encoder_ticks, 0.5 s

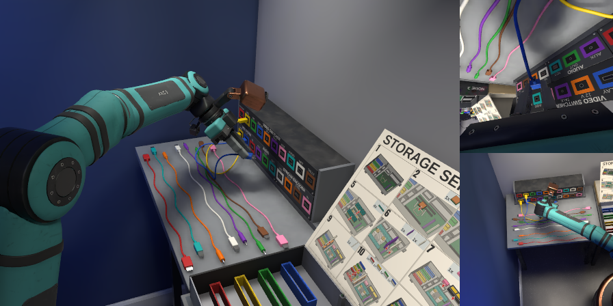R joints 3 17 84 -46 79 95, 828 -194 125, 2 -71 -71, 100 3 -1, 19. Camera -97 -401 641, 85 23 -48, 27 -96 2
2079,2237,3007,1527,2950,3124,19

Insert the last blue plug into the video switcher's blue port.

2055,2221,2997,1542,2788,2924,0
